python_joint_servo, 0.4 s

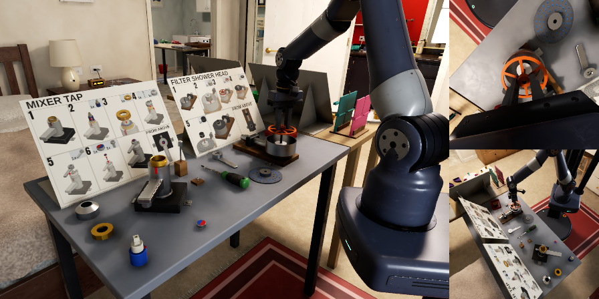R joints 59 36 86 0 58 1, 293 -394 929, 0 0 -100, 87 50 0, 25. Torso joints 480. Base. Camera 384 622 1271, 10 -91 -40, -99 -11 1
arm.servo_j([1.038, 0.620, 1.507, 0.006, 1.013, 0.009])
arm.gripper.move(0.025)
torso.move(0.480)
base.move(0.000, 0.000, 0.000)

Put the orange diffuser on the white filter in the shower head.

arm.servo_j([1.035, 0.641, 1.523, 0.006, 0.976, 0.011])
arm.gripper.move(0.015)
